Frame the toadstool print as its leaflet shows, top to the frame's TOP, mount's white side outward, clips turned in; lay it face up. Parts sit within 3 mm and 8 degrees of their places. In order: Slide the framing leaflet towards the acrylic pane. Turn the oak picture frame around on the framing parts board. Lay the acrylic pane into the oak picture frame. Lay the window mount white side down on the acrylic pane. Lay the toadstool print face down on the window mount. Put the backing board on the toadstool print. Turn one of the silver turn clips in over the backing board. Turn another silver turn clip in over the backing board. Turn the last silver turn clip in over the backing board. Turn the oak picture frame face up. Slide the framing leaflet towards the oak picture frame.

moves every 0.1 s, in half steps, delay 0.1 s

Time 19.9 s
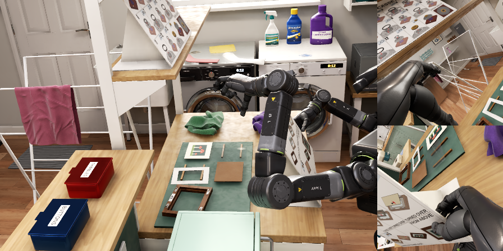C525 R598717674481515403417550524014t515533624i521561625m504562625r488562622l473564609e693732683 L520636580456581539561559447096t515512623i524395624m506394625r490460566l479461560e539672501

R503498504t500498500i500501500m500501500r500501500l500501500 L502500505t500499500
R504498514 L500504513498504499500
R509498530t500496500i500505500m500504500r500505500l500504500 L495512531496508498500i500503501m500501500
R512498550r500504500 L487520550495512497500t500498501m500503500
R509492559497500501500t500495500i500505500m500505500r500505500l500504500 L484526564494514499500t500495501i500505501m500505500
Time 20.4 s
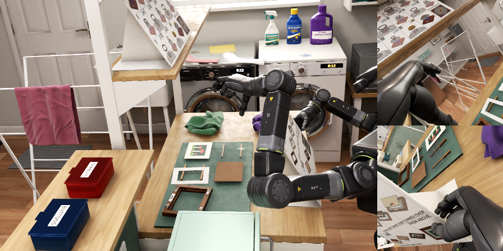C525 R599717677481515403417550524017t515531624i521563625m504563625r488563622l473566609e692731683 L519638583458582539560557444096t515511623i524395624m506394625r490460566l479461560e539672502

R501480557489504503500t500496500i500504500m500504500r500504500l500504500 L484528568494514499500m500505500
R486454543474508506500 L483528570492516498500t500485503i500506502m500505501r500500499l500500499
R468422521456514510500 L483530570493516496500t500497500i500501500m500502500r500500501l501500500
R455402508442518512500 L483530570493516496500t500496500i500503500m500505500r500500501
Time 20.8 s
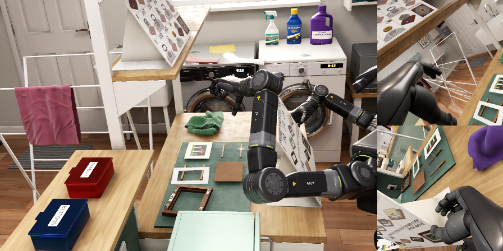C525 R599713688478505403416550522028t514526624i521568625m504568625r488569622l473571609e688728685 L515644597463585538555553435089t515505625i524400626m506400625r490460566l479461560e536672508

R449394502432520513500 L480530571495516497500i500499499r500500501e490492536
R450394509426520510500 L481528569494516499500t500498499i500502498m500505500
R452396517422520510500 L483528570494516499500t500497500i500502498m501505500
R457404529419518507500 L482530572495516497500t500496500m501505500
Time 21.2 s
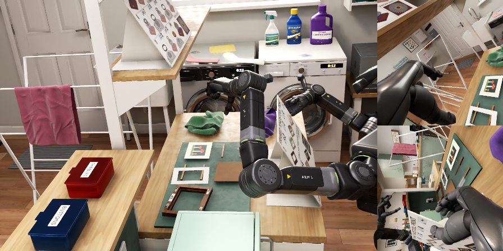C525 R587690691467459415414550510029t515525624i521569625m504569625r488569622l473571609e681730683 L511651612470588538548548426081t515500625i523405627m506405625r490460567l479461560e534670516

R460412540416516505500 L482530572495516497500t500496500i500500499m500505500
R464422551414514504500 L483530570492516498500t500496500i500503500m500505500
R468436560412510503500 L483528570492516498500t500496500i500504500m500505500
R471452566410508499500 L483530570495516497500t500496500m500505500
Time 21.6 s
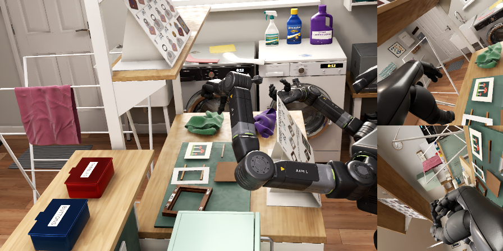C525 R577668703462415464412545488029t515525624i521569625m504569625r488569622l473571609e673734679 L507659629477591535538542418070t515495624i523409626m506412625r490460567l479461560e531670530

R472464569410506499500 L482532568495514497500t500496500i501504500m500504500e497498557
R474478570411504498500 L482534559494514499500t500496500i501504500m500505500
R475492573409502497500 L480540550494516499500t500496500i500504500
R477506572411502498500 L477550538494516499500t500496500i500504500m500504500
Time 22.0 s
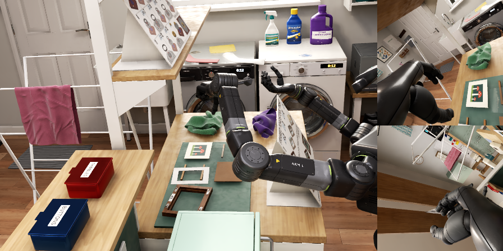C525 R571662720461411524411530465029t515525624i521569625m504569625r488569622l473571609e671732679 L503667643483593533530537412060t515491625i524414626m506417625r490460567l479461560e530671541

R478518567411502498500 L477556526492516498500t500496500i500504500
R477528560411500498500 L476562512493516496500t500496500i500504500m500503500
R479540557409498497500 L476568503493516496500i500505500
R480550550410498495500 L474572497495516497500t500489499i499506500m500507499r500500498l500500499
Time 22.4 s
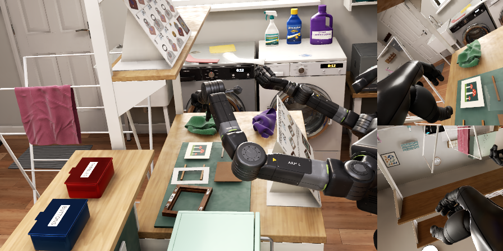C525 R566666734460438568411507455029t515525624i521569625m504569625r488569622l473571609e674723685 L498678648488595530521532407052t515487625i524418626m506420626r490460567l479461560e530675545

R483554541412500496500 L473574495494516499500t500499500i500502500m500502500r500500499l499500500e494528511
R483560532410500495500e499412515 L472576494492516498500t500498500i500502500m500502500
R482560520410498495500 L473572495492514498500r500500501
R486558509414498495500 L477572497493514496500t500498500i500502500m500501500l501500500
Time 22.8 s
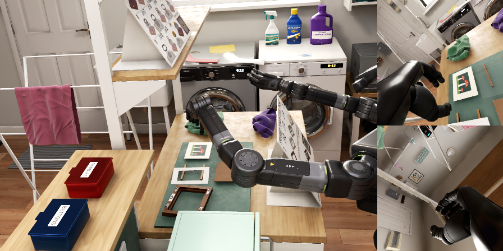C525 R561680744459492591411479458029t515525624i521569625m504569625r488569622l473571609e676704690 L492694647493596526510527404043t515482624i524423626m506424625r490460565l478461559e529681547

R490548497423500495500 L480562496495514497500t500491499i500505499m500505499r500500499l501500499
R492544489429500494500 L481556497495514497500t500497500i500502500m500502500r500499500l501500500
R493538483429500494500e478452490 L480556496494512499500i500502500r500499500
R495536475426500494500e471490491 L481560497494512499500t500503500r500500501
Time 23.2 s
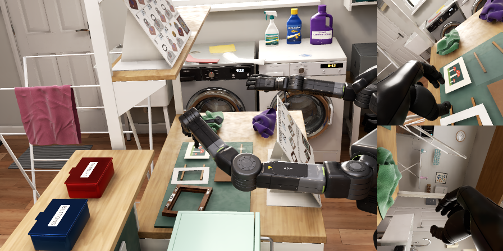C525 R558694745460544580410463475029t515525624i521569625m504569625r488569622l473571609e674689690 L487708646498597522501522402034t515477624i524427625m506428625r490460565l479461559e529688551

R496536466420500493500e463508489 L481562497494512499500t500499500m500501500
R497534455416500491500 L483562498494510499500t500500501i500501500
R497528451419500491500 L488554498496508498500t500500501i500501500
R500522453430498492500 L493548496498506499500t500501500
